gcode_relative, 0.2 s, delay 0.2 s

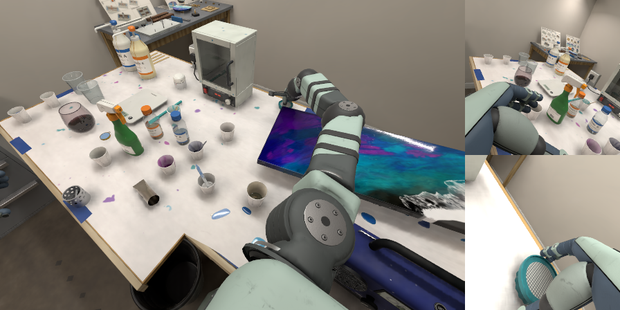R 363 -829 880, 13 -7 -99, 35 -93 11, 81, tips 13 -8 104, 20 86 105, 5 87 105, -9 34 55. L 526 20 1129, -19 -90 -40, -98 19 5, 81, tips 13 10 103, 18 -89 104, 3 -90 105, -11 -90 102. Base. Head -53 50. Camera 102 -98 1429, 39 -50 -78, -80 -60 -1

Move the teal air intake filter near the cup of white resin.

T2 G91 G1 X0.3 Y0.1 Z-0.1
